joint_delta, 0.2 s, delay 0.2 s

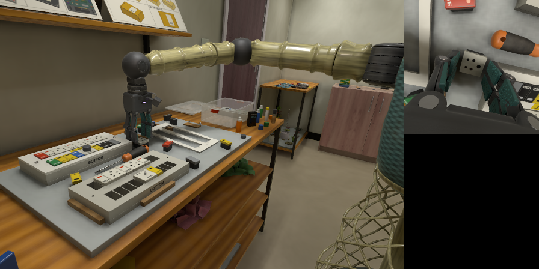R joints 94 54 79 83 93 83 -101, 837 -430 843, -1 0 -100, 77 63 -1, 53. Torso joints 568. Base. Camera 841 388 1138, -26 -91 -34, -97 25 5

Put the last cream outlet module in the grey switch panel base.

R497500498500499495500500 B500500500
